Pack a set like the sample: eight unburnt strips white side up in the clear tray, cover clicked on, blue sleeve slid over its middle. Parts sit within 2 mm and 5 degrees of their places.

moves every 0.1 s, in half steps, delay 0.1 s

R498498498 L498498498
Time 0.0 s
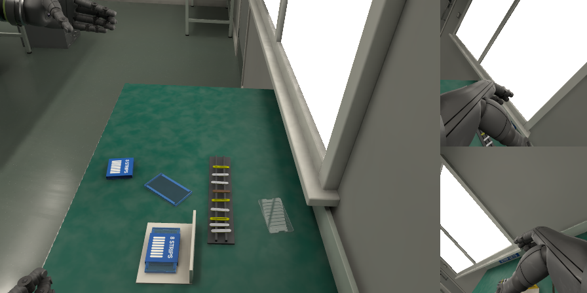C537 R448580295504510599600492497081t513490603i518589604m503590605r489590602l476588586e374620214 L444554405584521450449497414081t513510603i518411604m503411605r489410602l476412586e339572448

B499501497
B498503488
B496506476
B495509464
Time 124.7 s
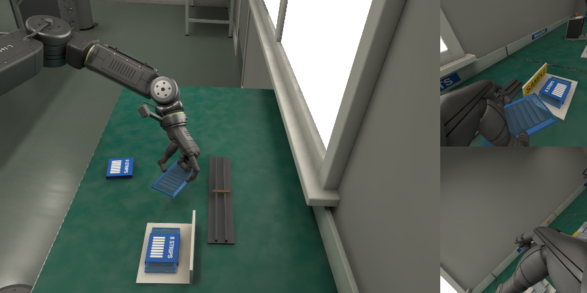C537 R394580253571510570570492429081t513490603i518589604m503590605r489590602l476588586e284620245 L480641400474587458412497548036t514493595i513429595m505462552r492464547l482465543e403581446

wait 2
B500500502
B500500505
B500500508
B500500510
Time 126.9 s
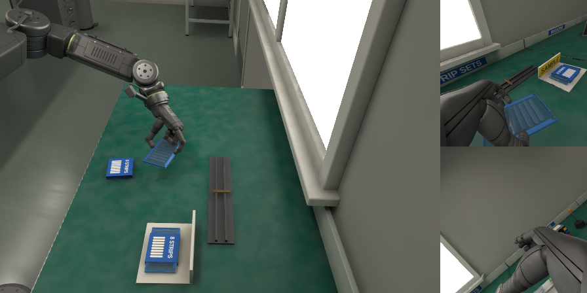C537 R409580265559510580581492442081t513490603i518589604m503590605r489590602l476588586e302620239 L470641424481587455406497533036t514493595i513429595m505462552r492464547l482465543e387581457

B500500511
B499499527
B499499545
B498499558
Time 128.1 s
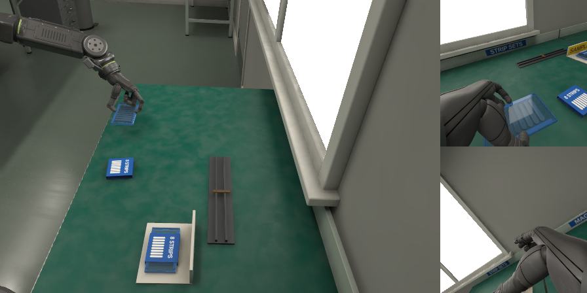C537 R433579297528510595596492473081t513490603i518589604m503590605r489590602l476588586e341620236 L437641468498587451400497499036t514493595i513429595m505462552r492464547l482465543e347581470

hold
hold
hold
L499506486
L501516472
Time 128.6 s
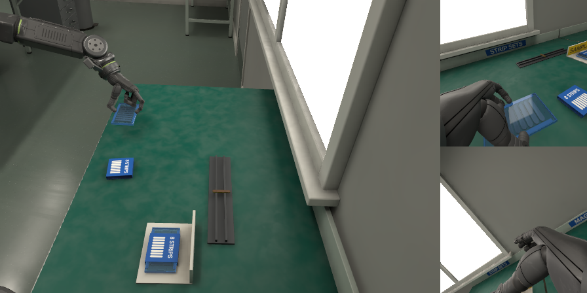C537 R433580297528510595596492473081t513490603i518589604m503590605r489590602l476588586e341620236 L437641467497587451400497500036t514493595i513429595m505462552r492464547l482465543e347581470

L503538447500500498500
L505554431
L504566425502500496500
L505564431
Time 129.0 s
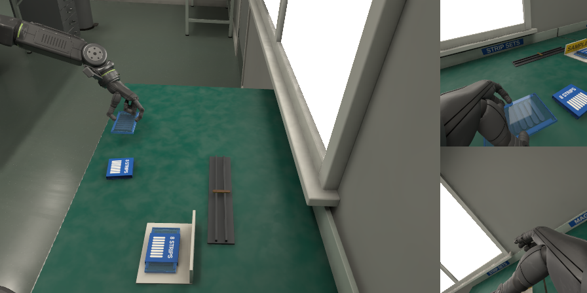C537 R433580297528510595596492473081t513490603i518589604m503590605r489590602l476588586e341620236 L438646461498587451400497499036t514493595i513429595m505462552r492464547l482465543e347582471

L501548454
L499528476
L497512492
L498504498
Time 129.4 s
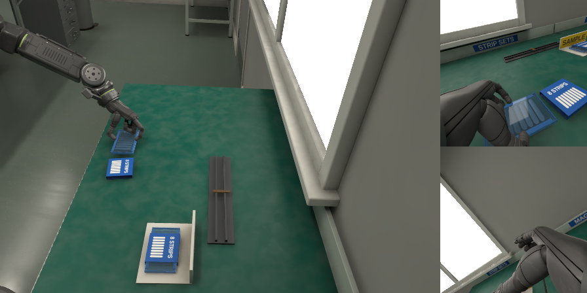C537 R433580297528510595596492473081t513490603i518589604m503590605r489590602l476588586e341620236 L438655452499587451400499499036t514493595i513429595m505462552r492464547l482465543e350584471

hold
hold
L498498500
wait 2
L497502494498500500500
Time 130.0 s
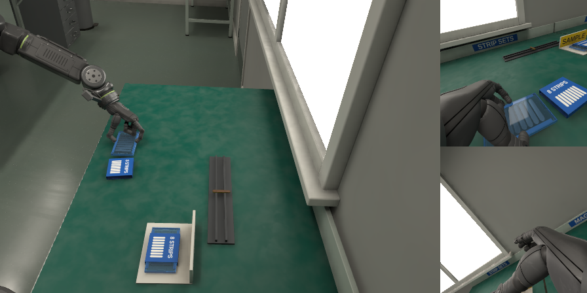C537 R433580297528510595596492473081t513490603i518589604m503590605r489590602l476588586e341620236 L439656452499587451400499499036t514493595i513429595m505462552r492464547l482465543e350584471

L497504488
L498506484498500498500
L498506484498500498500
L499504486
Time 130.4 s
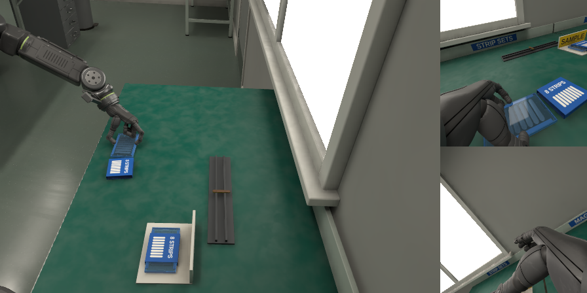C537 R433580297528510595596492473081t513490603i518589604m503590605r489590602l476588586e341620236 L439657450499587450400499500036t514493595i513429595m505462552r492464547l482465543e350585471

L499502488
L499500490
L501498494
L502498496
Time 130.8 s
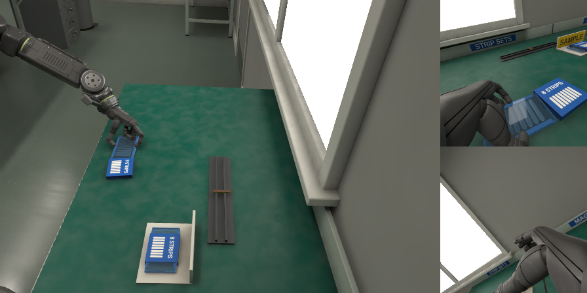C537 R433580297528510595596492473081t513490603i518589604m503590605r489590602l476588586e341620236 L439658448499587450400499500036t514493595i513429595m505462552r492464547l482465543e351585471

L502496496
L499496492500498500500
L499496486500496500500
L498496480500494500500
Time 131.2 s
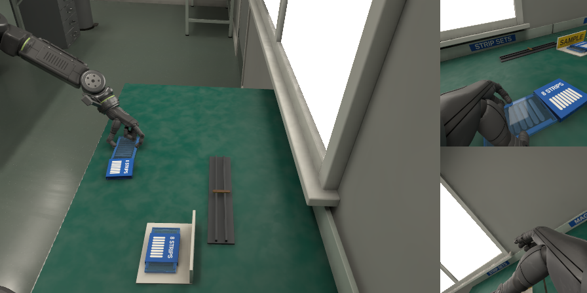C537 R433580297528510595596492473081t513490603i518589604m503590605r489590602l476588586e341620236 L439658447500587450400499499036t514493595i513429595m505462552r492464547l482465543e351585471

L497496476500492500500
L495496472500490500500
L495498470500488500500
L495498472500488498500
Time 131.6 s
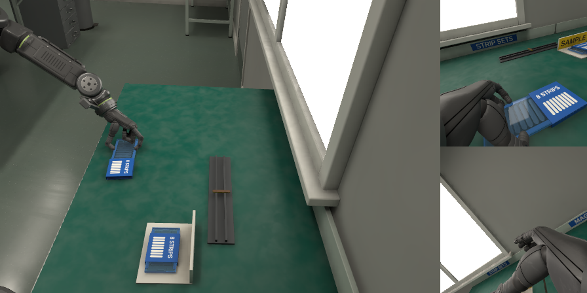C537 R433580297528510595596492473081t513490603i518589604m503590605r489590602l476588586e341620236 L439657443502587450400499494036t514493595i513429595m505462552r492464547l482465543e353581472

L496500478
L497500486
L497498492500498500500
hold
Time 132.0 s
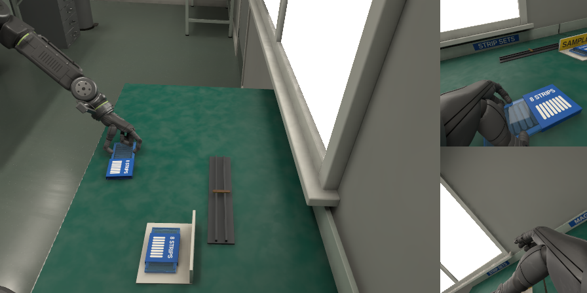C537 R433580297528510595596492473081t513490603i518589604m503590605r489590602l476588586e341620236 L439658440505587450401499490036t514493595i513429595m505462552r492464547l482465543e355577472

hold
hold
hold
Lt500497500i500504499
Lt500501500i500501500
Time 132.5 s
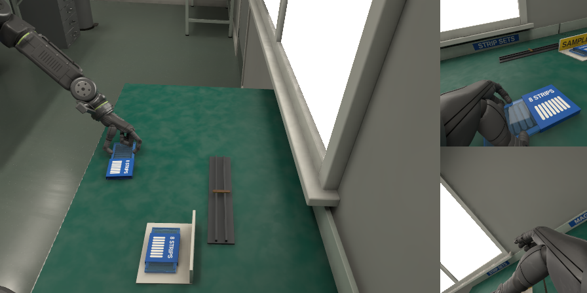C537 R433580297528510595596492473081t513490603i518589604m503590605r489590602l476588586e341620236 L439657440505587450401499489036t514493595i513429595m505462552r492464547l482465543e355576472

Lt500501501i500499501
Lt500501503i500498503
Lt500501503i500497504
Lt500503504i500497504
Lt499503504i500497504
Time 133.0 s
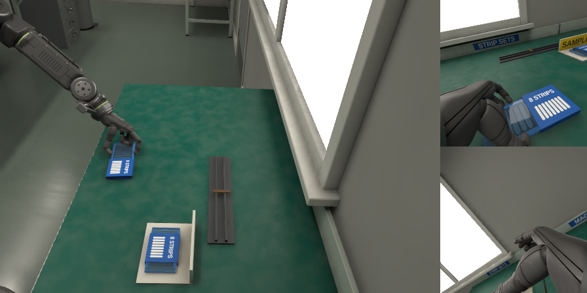C537 R433580297528510595596492473081t513490603i518589604m503590605r489590602l476588586e341620236 L439657440505587450401499489039t514495598i512426599m505462552r492464547l482465543e355576472

hold
Lt500502502
Lt501501501
L496494502t499497495i500504493m500501510r500503508l500503507
L495482509t499490488i500509489
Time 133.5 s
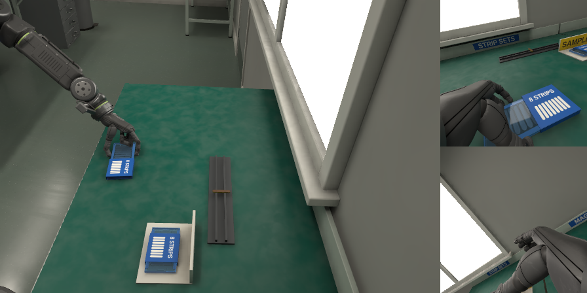C537 R433580297528510595596492473081t513490603i518589604m503590605r489590602l476588586e341620236 L439657440505587450401499489044t514499602i512423602m505462552r492464547l482465543e355576472

L494478523502498500500t499490489i500508491
L492480541t499499500i500501501m500500502r500500502
L490490557506498499500t500497500i501506498m500500498r500499498l501499498
L489494566506498499500t500498498i500502498m500500501r500500501l501500500
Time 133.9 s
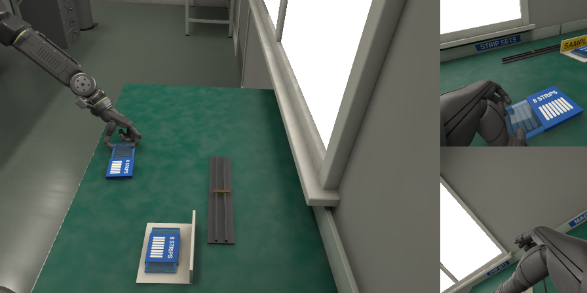C537 R433580297528510595596492473081t513490603i518589604m503590605r489590602l476588586e341620236 L438655443505587451401499489030t513490593i513432593m505463562r492467555l482468550e352575471

L489500564506498499500m500500501r500500501
L490506553506498499500
L492516539i500499500
L496524521
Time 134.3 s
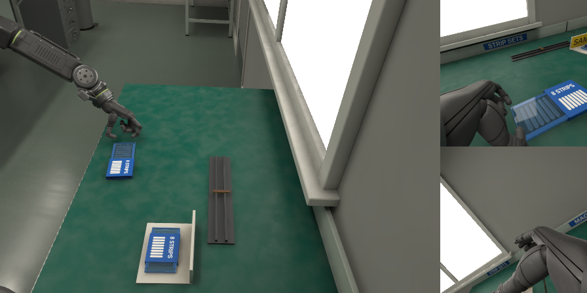C537 R433580297528510595596492473081t513490603i518589604m503590605r489590602l476588586e341620236 L437655453506588454401500488026t513488591i513434591m505463562r492466555l482468550e347580471

L498524504
L499518490
L501510476
L504504463500502500500
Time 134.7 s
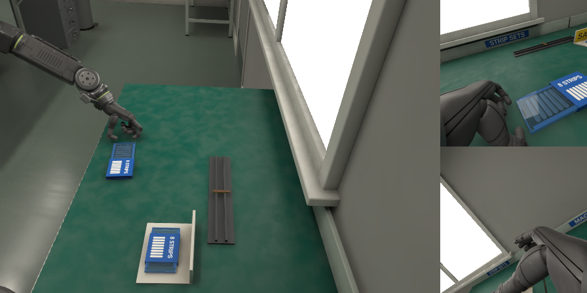C537 R433580297528510595596492473081t513490603i518589604m503590605r489590602l476588586e341620236 L437659456506589454401500487027t513487591i513434591m505463562r492466555l482468550e347583471

L505500455
L507498451500504500500t500501500
L507498449
L506496447
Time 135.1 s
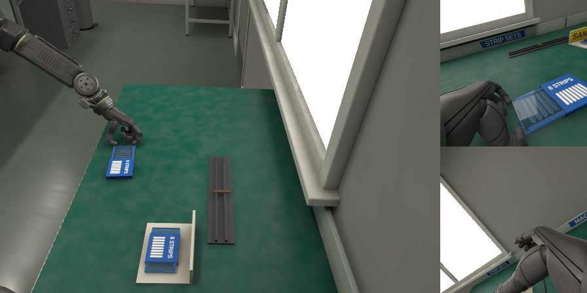C537 R433580297528510595596492473081t513490603i518589604m503590605r489590602l476588586e341620236 L438659449505589454401500488027t513487591i513434591m505463562r492466555l482468550e351579471

L505496451
L502496460
L501498472
L498498482
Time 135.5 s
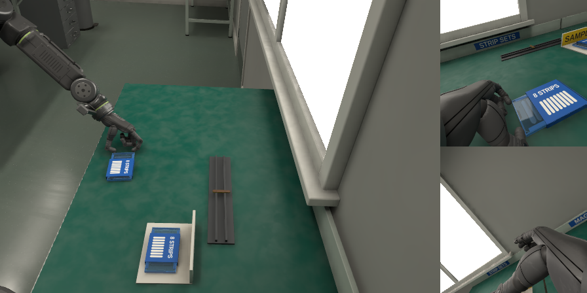C537 R433580297528510595596492473081t513490603i518589604m503590605r489590602l476588586e341620236 L439659441505589455401500489027t513488591i513434591m505463562r492466555l482468550e358573472

hold
L498498496
hold
hold
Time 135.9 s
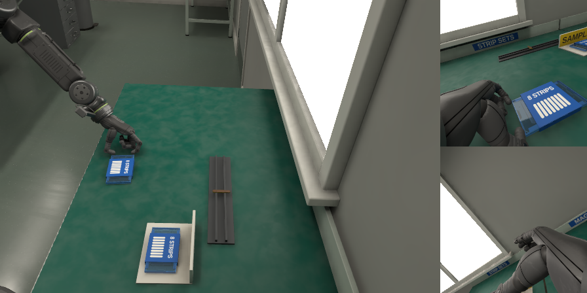C537 R433580297528510595596492473081t513490603i518589604m503590605r489590602l476588586e341620236 L439659439505589454401500489027t513488591i513434591m505463562r492466555l482468550e360571472

hold
L498498498
hold
hold
hold
L498498498
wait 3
L498490504
L497480508t500502500i500497500
L493464509504500498500t500507505i500492506
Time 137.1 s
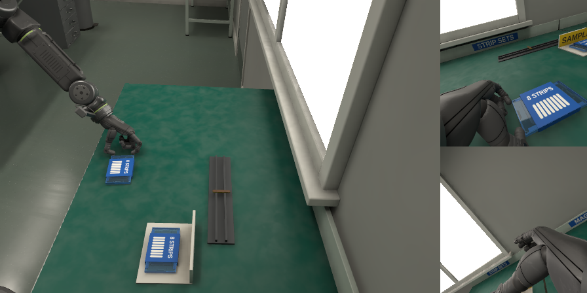C537 R433580297528510595596492473081t513490603i518589604m503590605r489590602l476588586e341620236 L439659439505589454401500489027t513488591i513434591m505463562r492466555l482468550e360571472

L486448503510498495500t500511510i500487512
L474426497521494490500t500514512i500487512
L463412490531492485500t500515507i500489506e532336442
L462418486531494485500t501510502i500492500e529348435
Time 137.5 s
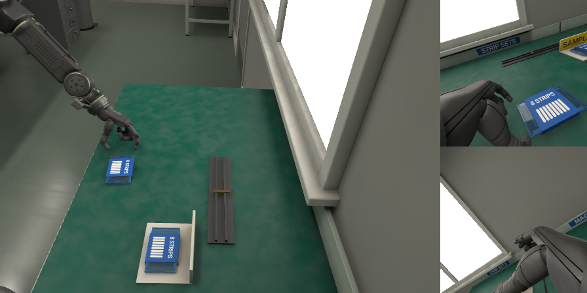C537 R433579297528510595596492473081t513490603i518589604m503590605r489590602l476588586e341620236 L438651440507591459401503488046t513500601i513419603m505463562r492466555l482468550e359561469

L468434487527496487500t500505500i500496499e516392442
L479458492517498490500t499502500
L488476497
hold
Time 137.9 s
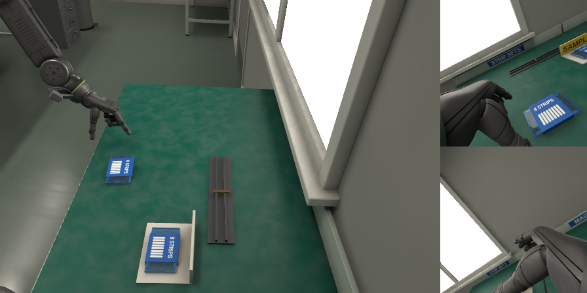C537 R433580296528510595596492473081t513490603i518589604m503590605r489590602l476588586e341620236 L433640439516595474402512486059t513510603i513413605m505463562r492466555l482468550e363540460

hold
L498498500
hold
hold
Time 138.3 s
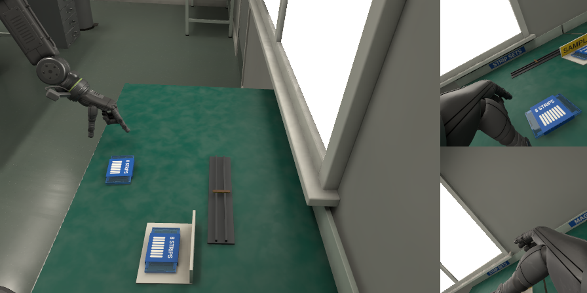C537 R433580297528510595596492473081t513490603i518589604m503590605r489590602l476588586e341620236 L432638439517595475402514486059t512510603i513413605m505463562r492466555l482468550e362539459

hold
hold
hold
L498500500
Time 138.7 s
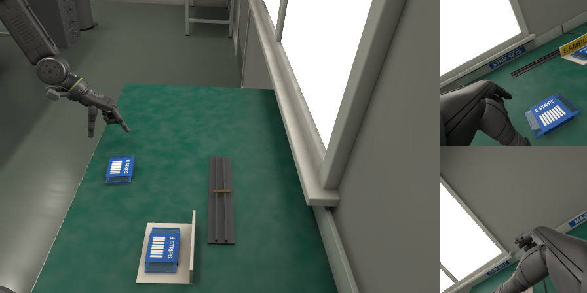C537 R433580297528510595596492473081t513490603i518589604m503590605r489590602l476588586e341620236 L432638439517595475402514486059t512510603i513413605m505463562r492466555l482468550e362539459

hold
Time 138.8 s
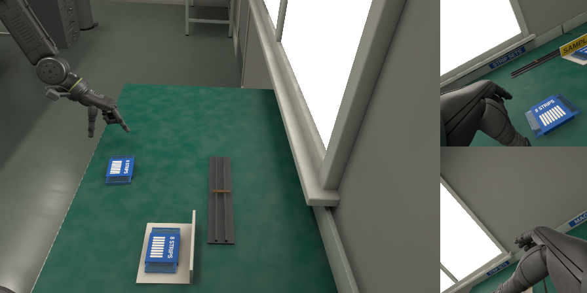C537 R433580297528510595596492473081t513490603i518589604m503590605r489590602l476588586e341620236 L432638439517595475402514486059t512510603i513413605m505463562r492466555l482468550e362539459

hold
hold
hold
hold
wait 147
done
